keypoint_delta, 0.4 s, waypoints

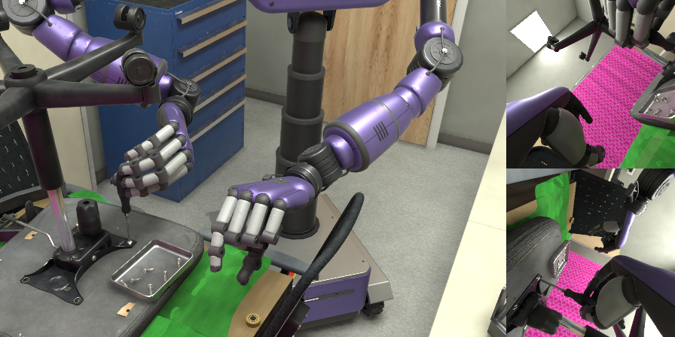R -273 698 1080, -69 20 -69, 69 -7 -72, 26, tips 26 55 218, 36 107 219, 7 108 219, -21 102 213, -48 106 191. L -25 759 866, -33 66 -68, 53 72 44, 45, tips 27 -33 218, 27 -132 220, 11 -76 130, -17 -70 116, -37 -68 104. Camera 1605, 1 52 86, 100 -2 0

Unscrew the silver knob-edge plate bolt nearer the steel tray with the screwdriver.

R457500524578502430572504471t503528491i499481493m501491496l499500500 L500500499500501502501501500t500500500i500501500m500500500r500499500l500499500
